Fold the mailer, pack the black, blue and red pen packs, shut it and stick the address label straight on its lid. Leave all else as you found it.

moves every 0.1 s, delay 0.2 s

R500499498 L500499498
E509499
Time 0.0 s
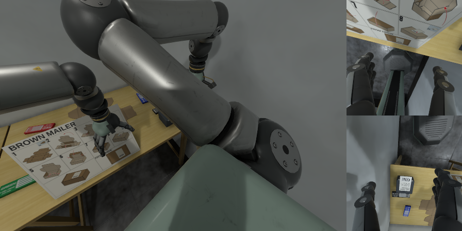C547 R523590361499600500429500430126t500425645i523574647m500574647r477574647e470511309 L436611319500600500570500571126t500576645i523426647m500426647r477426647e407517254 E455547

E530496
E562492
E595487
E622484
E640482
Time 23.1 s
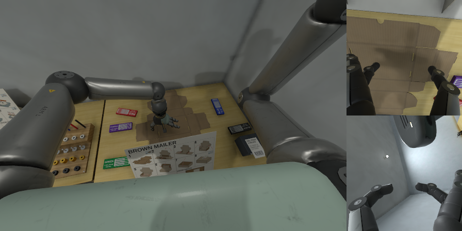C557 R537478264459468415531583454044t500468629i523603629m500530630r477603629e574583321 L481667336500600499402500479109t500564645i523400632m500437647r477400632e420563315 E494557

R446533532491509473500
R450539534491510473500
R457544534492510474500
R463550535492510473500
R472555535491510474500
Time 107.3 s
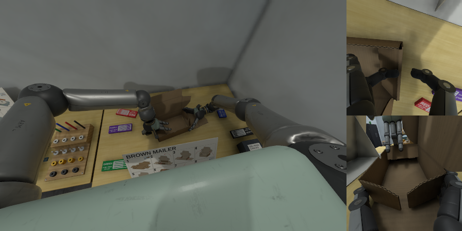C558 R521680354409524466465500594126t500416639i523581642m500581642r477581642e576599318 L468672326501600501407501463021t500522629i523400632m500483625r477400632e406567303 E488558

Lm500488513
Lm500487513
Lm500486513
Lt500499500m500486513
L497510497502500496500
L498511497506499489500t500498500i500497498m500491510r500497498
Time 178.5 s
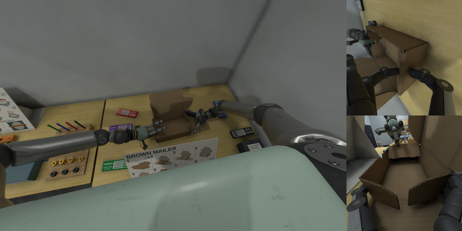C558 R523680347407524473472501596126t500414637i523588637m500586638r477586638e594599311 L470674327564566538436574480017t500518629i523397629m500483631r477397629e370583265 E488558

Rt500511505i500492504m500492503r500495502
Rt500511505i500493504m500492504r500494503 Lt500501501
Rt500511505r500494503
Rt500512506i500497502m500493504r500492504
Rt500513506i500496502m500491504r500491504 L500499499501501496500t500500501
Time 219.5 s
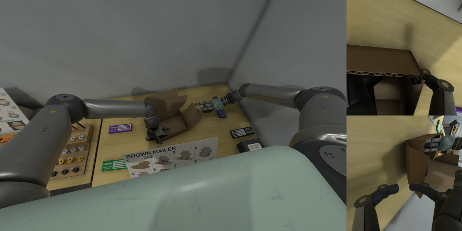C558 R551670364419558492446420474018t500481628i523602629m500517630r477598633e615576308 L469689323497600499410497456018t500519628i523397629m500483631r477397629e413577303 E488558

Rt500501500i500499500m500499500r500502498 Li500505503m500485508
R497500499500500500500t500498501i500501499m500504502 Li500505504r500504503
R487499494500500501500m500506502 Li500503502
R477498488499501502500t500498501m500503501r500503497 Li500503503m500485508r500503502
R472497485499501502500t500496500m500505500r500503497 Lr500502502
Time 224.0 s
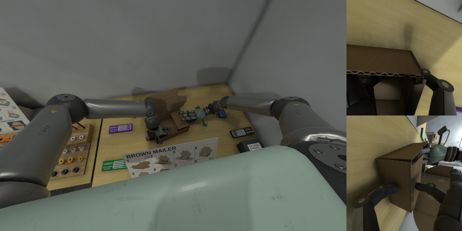C558 R521676349412543479460410482034t500478627i523596634m500529631r477599632e605588310 L469689324497600499410497456019t500519629i523397629m500482630r477394625e413578304 E488558

R497499498 L498504498500500502500t500502501m500488507r500502502
L498497498504501504500r500502502
L498487498509502506500t500502500
L500473498512502507500t500503500m500488504r500500499
L502461498513501506500t500501500m500502498
L504455500511501503500t500502500m500506495r500498498e504470509
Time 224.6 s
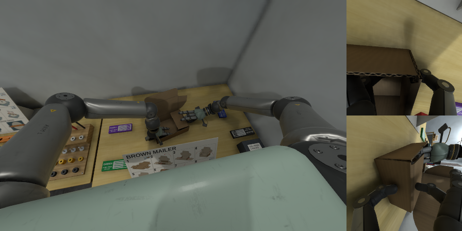C558 R520676349412543479460410482034t500477627i523596634m500529631r477599632e606587309 L469687323493600506410496457028t500520629i523398629m500474636r477398630e414576304 E488558

L506456502506501499500m500495501r500497498e504461509
L510464506497500496500t500493497i500503503m500505495r500499499e503467506
L514475509489500494500t500502500i500499500m500503496r500498498e499481502
L515485511486500493500
L514491511486500494500m500501499
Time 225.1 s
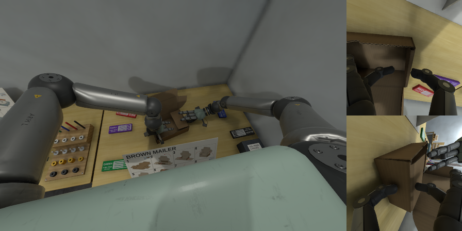C558 R520676349412543479460410482034t500477627i523596634m500529631r477599632e606588309 L472665325491598518409500458031t500521628i523398630m500473635r477399631e415560308 E488558

L509496506491500496500t500503501
hold
hold
hold
hold
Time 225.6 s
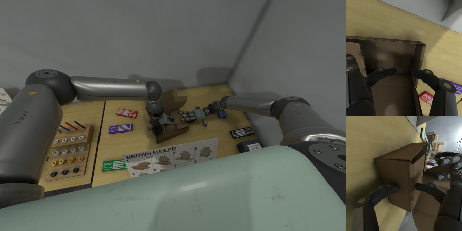C558 R520676349412543479460410482034t500477627i523596634m500529631r477599632e606588309 L478661328500600500409500459029t500524629i523398630m500477630r477398629e416559308 E488558

hold
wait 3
L506511502
L513522506
L514525506
R499500499 L509521504
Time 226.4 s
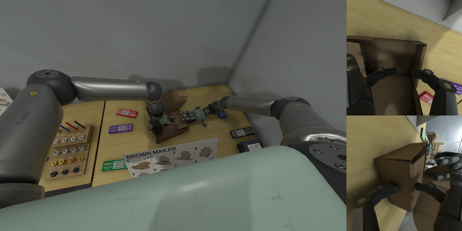C558 R520676349412543479460410482034t500477627i523596634m500529631r477599632e606588309 L479663329500600500409500458029t500524629i523398630m500477630r477398629e417560308 E488558

R500496499 L505519501
R500492499 L503517500i500501501
R499489499500500500500t500501500m500496499 L503516500i500499499
R500490499t500502500i500499501m500496499r500499501 L503514500
R500497499t500503499i500498502m500496499 L503513500i500498498
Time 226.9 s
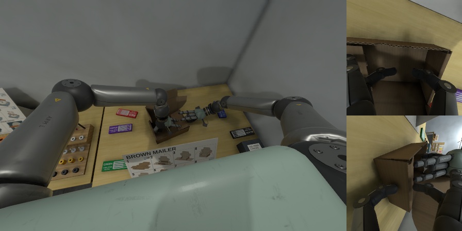C558 R521675348412544479460410482028t500478627i523596634m500524629r477599632e607587309 L484675331500600500409500459029t500524629i523398630m500477630r477398629e424568308 E488558

R500504499t500504499i500498502m500495499r500498501 L503511501i500501500
R500508499t500505499i500498502m500495499 L502507500
R500507500t500498502i500508494m500502503r500505496 L500503499i500501500
R499504499t500500502m500500503 Li500497497
Rt500502502m500502502 Li500498498
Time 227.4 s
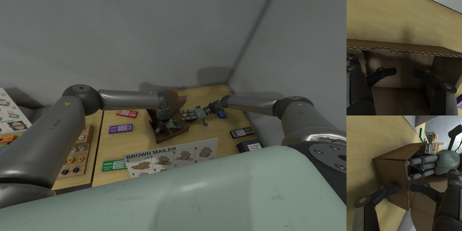C558 R521675349412543479460410482019t500481627i523594636m500518628r477597634e607587309 L486681332500600500409500458030t500525629i523401633m500477630r477396628e427572308 E488558

Rt500501500m500498500
Rt500506496i500499500m500488494r500498502 Lr500502502
Rt500512493i500496503m500479488r500495505 L500500499i500496497r500503503
R498499498t500513492i500494505m500476485r500494505 L503504500e510500502
R499499498t500510495i500495504m500478486r500494505 L507507502i500495496r500502502
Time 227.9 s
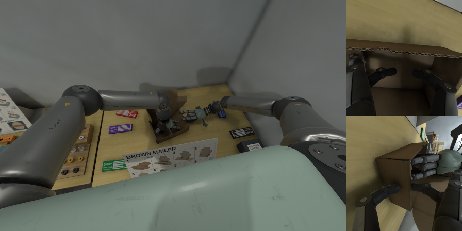C558 R521676349412543479460410482020t500482628i523600631m500520630r477602630e606587309 L486682332500600501409501458030t500525629i523405635m500477630r477396628e427573308 E488558

R500499498t500508498i500496503m500478486r500494505 L509507503i500496496r500501501
R500499498t500505501m500479488r500494505 L510505504i500496496
Rt500503503i500497502m500482490r500494504 L510503504r500502502
Rt500501503m500485491 L510501503i500497498r500500499
R497502497t500498505i500498501m500491495 L511500503i500495496r500500499
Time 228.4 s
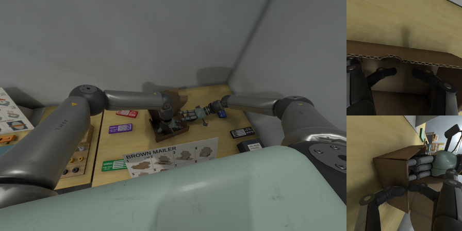C558 R521674349412543479460410482004t500492621i523591638m500514629r477593637e607586309 L490684334500600500409500458030t500525629i523401633m500477630r477397629e432573308 E488558

Rt500495506i500498501m500495497 L512500504i500493494r500499499
R494502496t500494507i500497502m500497498r500503498 L513500505i500491492
Rt500492508m500499500r500504497 L513499504i500489490r500495495
Ri500499500m500500501r500505496 L512499503i500486488r500491492
Ri500502498r500506496 Li500484486r500490491
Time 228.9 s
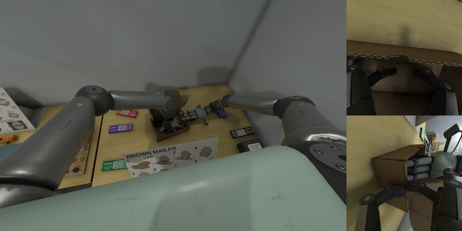C558 R522673350412544480460410482002t500493620i523588641m500512628r477585643e608586309 L493684336501600500409501459030t500525629i523408638m500477630r477406637e436574309 E488558

Ri500502498m500499500r500507495 Li500481482r500487488
Ri500499500r500507495 Lr500488488
Rt500496507i500499501r500507495 Li500480481r500485486
Ri500501499r500508495 Lr500487488
Ri500503498r500508494 Li500481481r500487487
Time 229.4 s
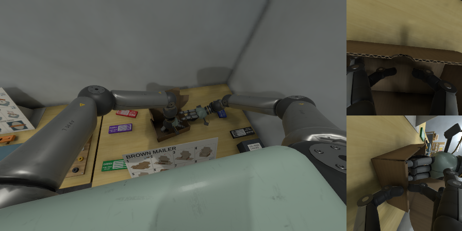C558 R522673350412544480460410482007t500489621i523587640m500514628r477587641e607586309 L494684336500600500409500459030t500525629i523407638m500477630r477406637e437574309 E488558

Ri500504497 Li500481481r500488487
Ri500504497m500497500 Li500481480r500487486
Ri500504498r500499500 Li500482480r500488486
Rr500498501 Li500483480r500487485
Ri500502499 Li500483480r500487485
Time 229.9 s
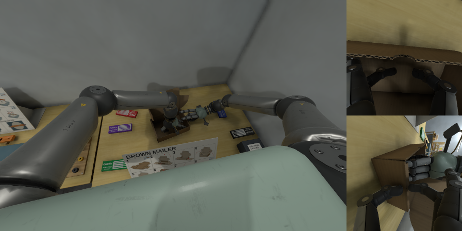C558 R522673350412544480460410482009t500488623i523590638m500515628r477595635e607586309 L494684336499600500409499459030t500525629i523403634m500477630r477402633e438574309 E488558

Li500484480r500487484
Rr500501500 Li500485481r500488486
R493503494 L505497501i500486482r500488485
R494506495 L506498502501501498500i500486482r500487483
R495509496r500500499 L505500502i500487483r500486483
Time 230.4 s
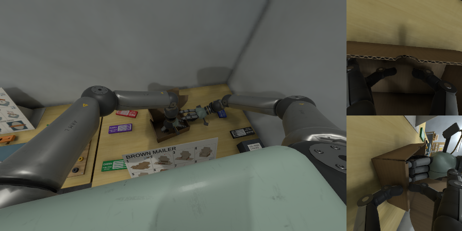C558 R522673349412544480460410482009t500488623i523593637m500515629r477594636e607586309 L494684336498600499409498459030t500525629i523399630m500477630r477398630e439574308 E488558

R496511496499501500500r500502499 L506502502i500489486r500487484
R497512497r500501499 L506503502i500490486r500488484
R497513497 L507504502i500490486r500488484
R497513498t500497504i500501499 L507504502i500490486r500488484
R497511497 Li500490486r500488484
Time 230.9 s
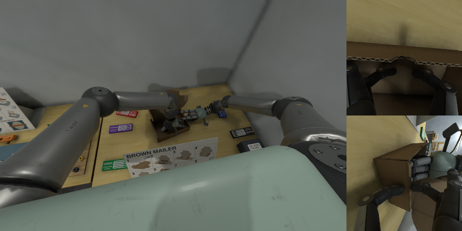C558 R523675351412543480460410482013t500489624i523594636m500520629r477595635e607587310 L494686337499600500409499460030t500525629i523396628m500477630r477396628e439575309 E488558

Ri500502499 Li500490486r500489484
Li500491487r500489485
Rr500501499 Li500491487r500489485
R496506496i500502498 L507499501i500491487r500489485
R496499496 L505498501i500491487r500489485
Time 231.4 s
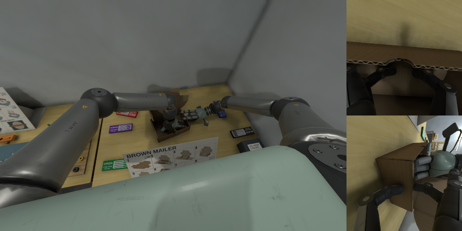C558 R523676351412543480461410482017t500488625i523596635m500523629r477595635e606588310 L494687337500600501409501459030t500525629i523394626m500477630r477394626e438576309 E488558

R495494494500501499500 L502497499499502501500i500491487r500489485
R490494488500504500500e511497492 L497497496499504501500i500492488r500490486
R485496482500506500500 L492497492499506500500i500493489r500491486
R482497479499507500500 L489496490500507500500i500493489r500491487
R480497478499507501500 L488497490500508500500i500493489r500492488
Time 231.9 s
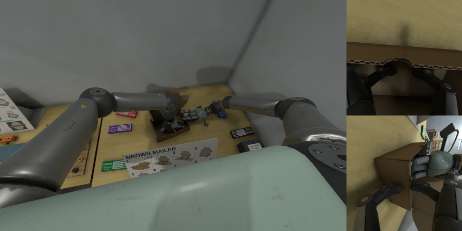C558 R522674349412544483459410483017t500484627i523594636m500519630r477596635e609586307 L492687335500600500408500462030t500525629i523392624m500477630r477392624e436575307 E488558

R480498479500507501500 L488498491500508499500i500493489r500492488
R481499480500507501500 L489498491500507499500i500494489r500492488e490493501
R482499482500507501500 L491498492500507500500i500494490r500492488
R484499484499506501500 L493498493500506500500i500494489r500492488
R486498487499505501500 L495498494500505499500i500494490r500492488
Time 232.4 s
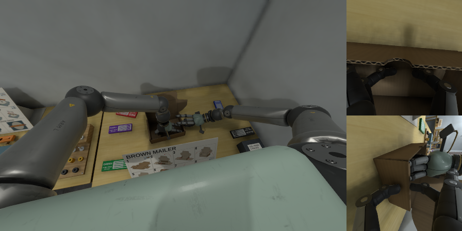C558 R516674340410544495457411489017t500483627i523594636m500518630r477596635e616588299 L484687331500600500403500475030t500525629i523392624m500477630r477392624e428573308 E488558

R489497490500503501500 L496498495i500494490r500492489
R494494495r500499501 L496497497i500494490r500492489
R501491498500500499500i500503498 L493493497i500494490r500493489
R509488500500499494500t500500501i500506495m500497499r500502499 L488486497i500495491r500494491
R515486502501498489500t500496501i500507494m500502500r500506495 L484478497i500502501r500499497
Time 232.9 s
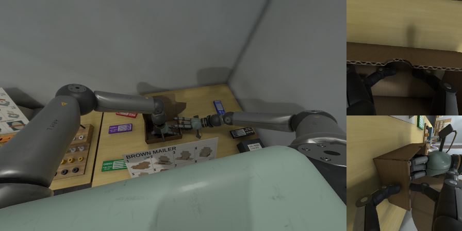C558 R512673336410544501456410492016t500483628i523594636m500517630r477596635e618589295 L479686328500600500402500482030t500525629i523391623m500477630r477391622e423571308 E488558

R518484503501498486500t500492501m500507501r500507494 L483471496i500507507r500505506
R519484503501498485500t500496501i500504496m500504501 L483467496i500507507r500507507
R521484504501497484500t500495500m500505500 L484463496i500503503r500506506e482473498
R522485503501497483500t500499500m500501500r500501499 L485461497500501501500r500504504
R522486503501498483500t500495500m500504500 L489459498r500502502
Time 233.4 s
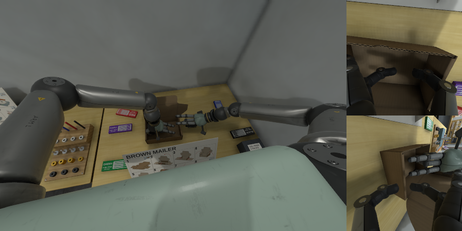C558 R520666337420561500440421490022t500479629i523601631m500519630r477602630e624578295 L472674327500600500402500482030t500525629i523398630m500477630r477393625e413563307 E488558

R521486503501498483500t500498500m500501500 L493465498i500497497
R521485504501498482500t500495500m500504500 L496481498r500501501
R518488503501498485500t500494501m500506500 L498495498
R509493501500499492500 Li500497497
R502498500t500496500
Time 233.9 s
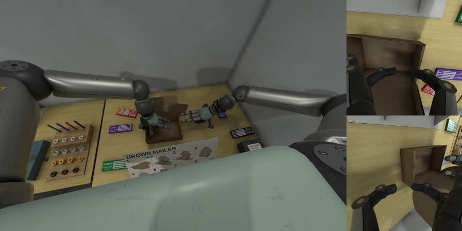C558 R533659339444583498418444486029t500476628i523602629m500522631r477603629e626569297 L467656326500600500402500483030t500525629i523399631m500477630r477397629e406551305 E488558

Rt500498500
hold
hold
hold
R499499498
R498499498
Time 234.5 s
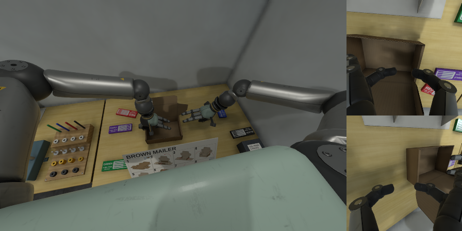C558 R536658340450586498415450485040t500470629i523602629m500528631r477603629e625568298 L467656326500600500402500483030t500525629i523400631m500477630r477397629e406551305 E488558

hold
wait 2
R501499499 L500499500
R503499500 L502499500 B500503500
R506500501 L506499500 B500506500
R507499501 L508500501 B499509500
